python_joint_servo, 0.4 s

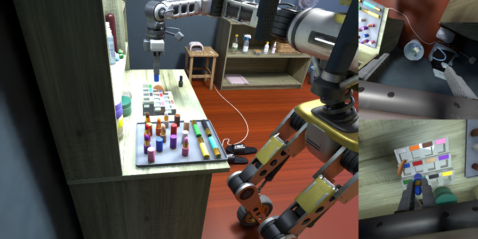R joints 104 64 -105 89 -84 87 -147, 466 -385 144, 0 1 -100, 17 98 1, 15. L joints 134 37 -106 72 -60 110 -144, 460 241 407, 0 0 -100, 0 100 0, 110. Torso joints 332. Base. Camera 680 458 469, -30 -79 -53, -94 33 5
right.servo_j([1.808, 1.122, -1.838, 1.546, -1.461, 1.517, -2.559])
right.gripper.move(0.015)
left.servo_j([2.335, 0.639, -1.857, 1.264, -1.044, 1.928, -2.509])
left.gripper.move(0.110)
torso.move(0.332)
base.move(0.000, 0.000, 0.000)

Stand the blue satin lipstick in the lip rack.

right.servo_j([1.722, 1.172, -1.854, 1.496, -1.498, 1.429, -2.656])
right.gripper.move(0.010)
